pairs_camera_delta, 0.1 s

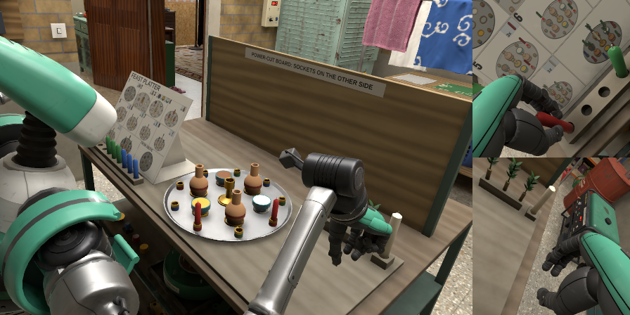R 190 170 614, -8 89 44, 83 -19 53, 23, tips 15 28 124, 24 66 125, 6 66 125, -10 40 66, -22 39 59. L -540 -110 1332, -8 89 45, -90 14 -42, 7, tips 15 -35 124, 23 -56 125, 6 -58 125, -9 -41 58, -21 -41 53. Base. Camera 620, 7 -89 -45

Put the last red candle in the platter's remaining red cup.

R: position x=+0 y=+0 z=+0 grip=-1 thumb thumb_x=+0 thumb_y=+0 thumb_z=+0 index index_x=+0 index_y=+0 index_z=+0 middle middle_x=+0 middle_y=+0 middle_z=+0 ring ring_x=+0 ring_y=+0 ring_z=+0 little little_x=+0 little_y=+0 little_z=+0 | L: position x=+11 y=-26 z=-20 rotation rx=+0.1 ry=-0.9 rz=-0.4 grip=-7 thumb thumb_x=+0 thumb_y=-15 thumb_z=-5 index index_x=-2 index_y=+9 index_z=-3 middle middle_x=-1 middle_y=+8 middle_z=-3 ring ring_x=-1 ring_y=-1 ring_z=-2 little little_x=+0 little_y=-1 little_z=-2 | base forward=+0 left=+0 turn_left=+0.0
